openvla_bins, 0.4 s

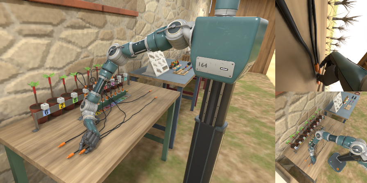R -247 268 771, -42 79 -44, 87 20 -45, 10, tips 13 29 124, 15 65 125, 6 44 74, -10 40 66, -22 39 60. Base. Camera 558, 6 -93 -37

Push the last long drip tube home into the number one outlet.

128 128 128 128 128 128 16 128 131 128 128 125 128 128 128 128 128 128 128 128 128 128 128 128 128
